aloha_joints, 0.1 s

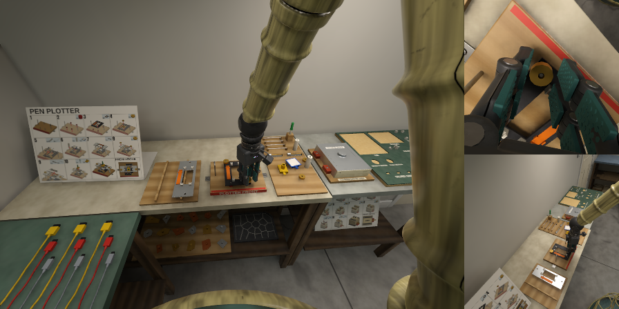R joints 154 -9 11 122 6 -31 161, 603 -89 61, 0 0 -100, -47 88 0, 30. Torso joints 530. Base. Head -3 39. Camera 136 -4 549, 78 -4 -63, -5 -100 0
[2.691, -0.154, 0.190, 2.125, 0.097, -0.547, 2.803, 0.27, 0.530, 0.000, 0.000, 0.000, -0.050, 0.679]

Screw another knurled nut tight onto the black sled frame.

[2.680, -0.079, 0.237, 2.126, -0.075, -0.549, 2.549, 0.27, 0.529, 0.000, 0.000, 0.000, -0.049, 0.680]
